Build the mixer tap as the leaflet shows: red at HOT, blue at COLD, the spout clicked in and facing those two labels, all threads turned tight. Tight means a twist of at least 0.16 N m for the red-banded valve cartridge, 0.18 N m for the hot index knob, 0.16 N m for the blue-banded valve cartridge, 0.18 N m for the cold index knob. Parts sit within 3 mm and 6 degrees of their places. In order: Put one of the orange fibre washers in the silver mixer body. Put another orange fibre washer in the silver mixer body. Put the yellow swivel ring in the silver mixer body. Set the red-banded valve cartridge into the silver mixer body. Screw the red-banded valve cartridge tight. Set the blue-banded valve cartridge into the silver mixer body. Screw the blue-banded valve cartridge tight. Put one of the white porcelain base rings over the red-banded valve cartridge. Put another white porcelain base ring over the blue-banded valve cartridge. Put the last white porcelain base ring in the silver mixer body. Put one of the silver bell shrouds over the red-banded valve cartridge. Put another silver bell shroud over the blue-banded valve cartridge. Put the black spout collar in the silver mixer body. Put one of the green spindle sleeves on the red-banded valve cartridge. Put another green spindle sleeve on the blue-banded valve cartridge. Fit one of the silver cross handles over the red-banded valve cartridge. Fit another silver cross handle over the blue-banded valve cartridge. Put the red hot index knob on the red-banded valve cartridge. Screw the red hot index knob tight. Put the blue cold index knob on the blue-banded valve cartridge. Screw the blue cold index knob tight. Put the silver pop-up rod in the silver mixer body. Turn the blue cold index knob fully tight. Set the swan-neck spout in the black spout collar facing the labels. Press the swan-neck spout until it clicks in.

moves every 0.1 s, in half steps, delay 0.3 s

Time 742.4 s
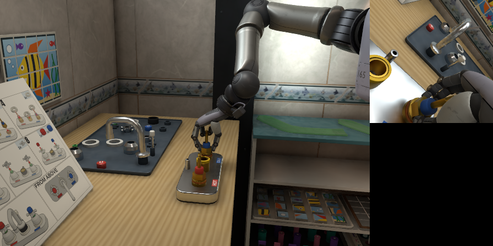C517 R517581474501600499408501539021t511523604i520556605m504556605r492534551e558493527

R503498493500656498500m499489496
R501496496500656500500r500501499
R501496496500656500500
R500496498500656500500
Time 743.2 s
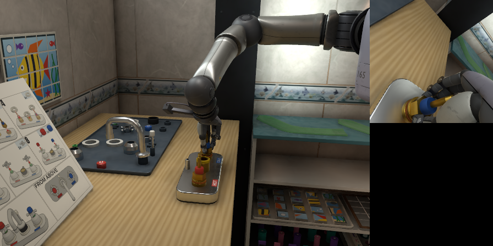C517 R517581474500600500551500586020t513523604i520557605m505555605r492535548e546504506

R500500500500444500500t501498500i500503500m500502500
R502500500500388500500t502497500i500504500m500503500
R502498498500358502500t501492500i500508500m500508500r500500502e502472510
R506498497500348502500t500492500i500506500m501510499r500499504
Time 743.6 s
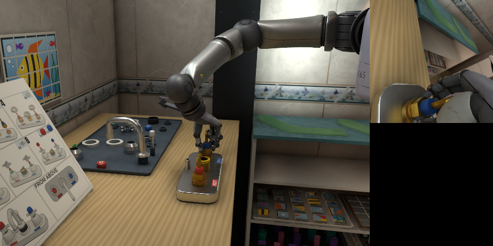C517 R517581474500600499582500558024t511521604i520558605m504557605r492535548e546508506

R507496495500346502500i500504500m501506499r500499505
R507496495500344500500m501502500r500499505
R507496495502344500500
R507498495502344500500r500500502e532462563
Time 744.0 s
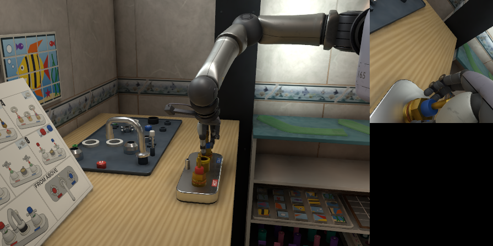C517 R517581474500600499522501598040t513514604i520565605m505566605r492534551e546504507

R507498495500344500500e545466579
R506498497500346500500e557472591
R506498499500344502500
R502496502500344502500t500502500i500499500m500499500
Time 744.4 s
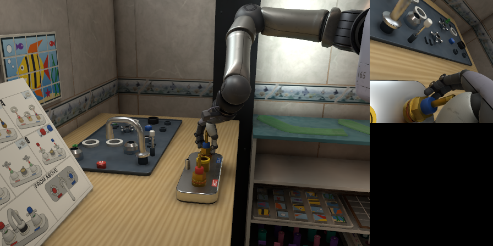C517 R517581474500600500441500581042t513512604i520566605m506567605r492534555e549497514

R500496502500344502500t500509499i500496500m500496499r500500499
R496496501500370502500t500507500i500493500m500493500r500500501e559476558
R494498501498414502500t500510500i500489500m500488500r500500501
R496500499t500504500i500498500m500498500r499500500
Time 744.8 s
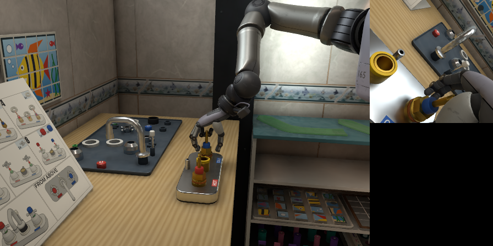C517 R518581474501600500400501510041t513513604i520566605m506566605r492534555e559493528

Rt501511497i499495499m499496498r500500497
R500500498500496500500t501518494i499493498m499494497
R498500498
R498498498500526500500t501517495i499491498m500492498r500500498
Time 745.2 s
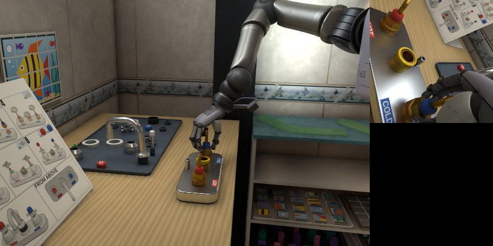C517 R517581474500600499407500463026t513520604i520559605m506559605r491534555e566490535

R498498498502572500500r500500498
R500496498502616500500t501517495r500500498
R504496497500642500500t501518495r500500498
R506498497500652500500
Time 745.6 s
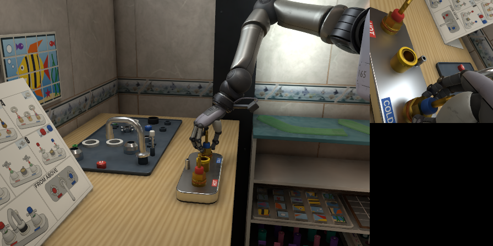C517 R517581474500600499406500467022t513522604i520557605m505557604r492534552e566490535

R507498495500656502500r500500498e428530405
R507498495502656500500e436536406
R507498495502656500500e448542414
R505498495502656500500r500501499e460544424
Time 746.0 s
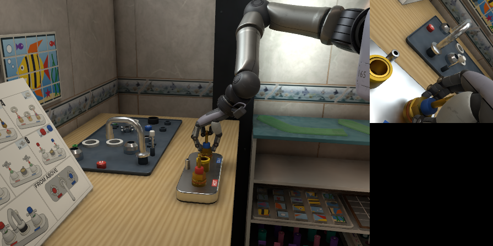C517 R517581474501600499408501539022t513522604i520557605m505557605r492534550e558493527

R506498497502656500500
R504498499502656500500
R504498499500654498500
R502498502500654498500r500501499e491524473
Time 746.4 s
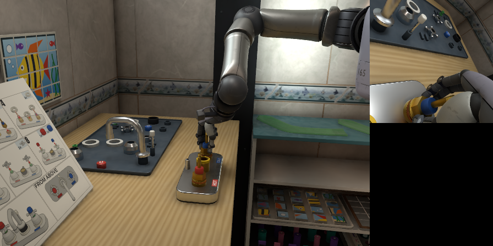C517 R517581474500600499469501595022t513523604i520557605m505557605r492535548e549499513

R502498502500656498500
R500498502502630500500t500509498i499496499m500497499
R502498502500586500500t500501500i500501500m500501500r500499501
R502500502500518500500t500499500i500502500m500502500
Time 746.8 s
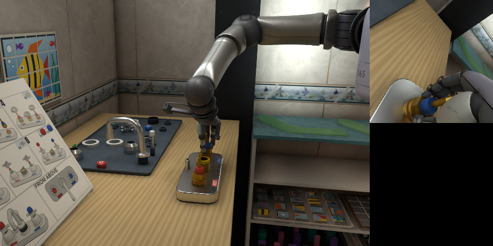C517 R517581474500600499550501587022t513522604i520557605m505557605r492536547e546505506

R502500502500444500500t500498500i500503500m500503500
R502500500500390502500t500498499i500504500m500504500
R504498499500358502500t500493499i500508500m500508500r500500502
R504498497500348502500t500492500i500506500m500506500r500499504
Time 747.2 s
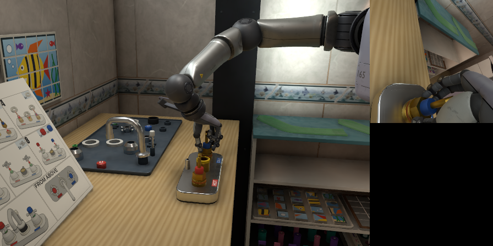C517 R517581474500600499581500558027t512520605i521559605m505558605r492535548e546507505

R506498497500344500500t500494500r500499505
R507498495500346500500t500498500r500499505
R509496494500344500500i499500500r500500503e524460551
R507496495500346500500r500500502e532462565
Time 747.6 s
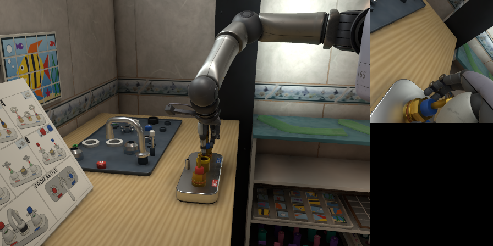C517 R517581474500600499522501598041t512513604i521566605m505566605r492534551e546502506

R505498495500344500500e542466576
R506498497500344500500
R506494499500344502500
R504494501500344502500t500502500i500499500e577476596
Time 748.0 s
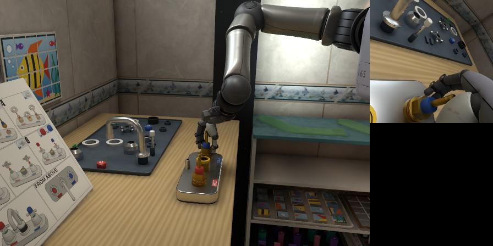C517 R518581474500600499441501581042t512512604i520566605m505566605r492534555e549495513

R496498503500344502500t501509500i500496500m500497500r500500499
R494502501500370502500t500502500i500499500m500499500r500501500
R492502501500414502500t501508499i500496499m500496499r500500499
Rt500499500i500499500m500498500r500500501
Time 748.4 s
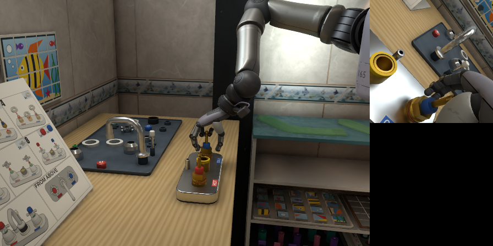C517 R518581474501600500400501510041t512513604i520566605m505566605r492534555e558490526

Rt500505500i500497500m500498500r500499500
R502498498t499497501i500500501m500500501r500500501
hold
Rt500502500i500497500m500497500
